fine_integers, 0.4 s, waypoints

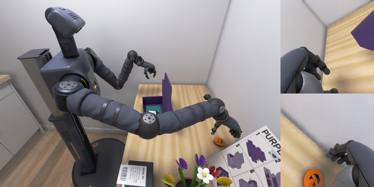R 763 -317 83, -1 1 -100, 99 -13 -1, 82, tips 15 -2 125, 21 95 125, 4 95 126, -13 96 122, -28 97 106. L 504 205 170, 14 1 -99, -99 -8 -14, 18, tips 15 -23 125, 15 -70 125, 6 -43 74, -10 -40 66, -22 -39 60. Base. Camera 293 -698 660, 11 81 -57, 99 -16 -4
76261,-31748,8253,-23491,-20676,17,8202,1512,-179,12468,2070,9545,12549,437,9500,12569,-1260,9573,12178,-2773,9654,10606,50356,20507,16965,-22314,20536,-1441,1835,1499,-2325,12456,1520,-6984,12534,644,-4335,7415,-987,-4012,6629,-2165,-3897,5979,0,0,0

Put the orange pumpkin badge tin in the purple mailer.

76617,-31889,8309,-23641,-20708,-47,8170,1519,-173,12471,2065,9562,12546,444,9463,12561,-1256,9591,12177,-2764,9659,10602,50278,20469,17005,-22312,20541,-1451,1792,1515,-2332,12458,1539,-6967,12555,656,-4332,7436,-996,-4024,6635,-2129,-3897,5945,9,0,-4
